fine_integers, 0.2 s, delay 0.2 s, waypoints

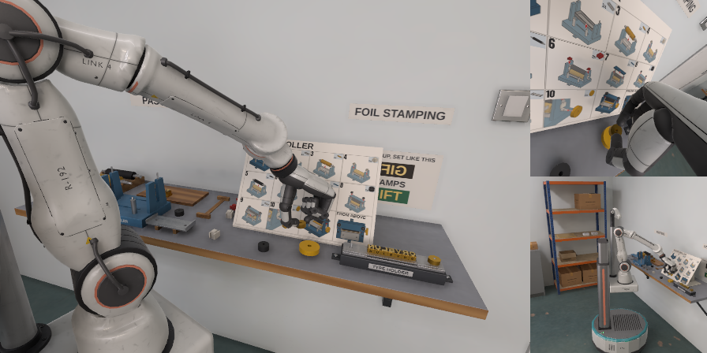R 496 -127 78, 1 0 -100, 90 -44 1, 9, tips 24 44 155, 26 84 157, 9 64 89, -15 60 79, -31 60 73. Base. Camera -119 -447 452, 76 56 -33, 60 -80 2
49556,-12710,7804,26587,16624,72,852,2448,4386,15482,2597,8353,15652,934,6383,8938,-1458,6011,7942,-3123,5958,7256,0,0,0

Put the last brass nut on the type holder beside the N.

50144,-14452,7866,25717,17852,179,0,2543,5229,15177,2734,7499,15247,937,6376,8973,-1491,6062,7895,-3056,5950,7262,7,-4,-4
